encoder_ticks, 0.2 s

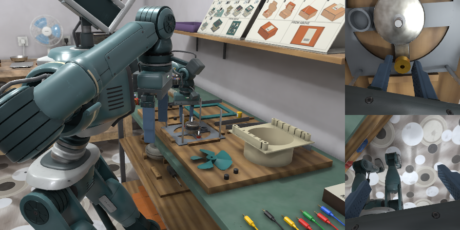R joints 113 68 -75 126 -60 113 -114, 299 -268 1100, 0 0 -100, 0 -100 0, 110. L joints 46 105 -64 129 -93 71 -47, 268 423 867, -1 0 -100, -96 -27 0, 32. Torso joints 351. Base. Camera 441 -858 1333, -17 93 -33, 98 18 1
3335,2824,1190,3486,1367,3328,745,110,2571,3247,1319,3520,995,2850,1508,32,351,0,0,2048

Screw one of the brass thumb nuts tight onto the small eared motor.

3335,2824,1190,3486,1367,3328,745,110,2565,3252,1323,3524,992,2843,1835,32,351,0,0,2048
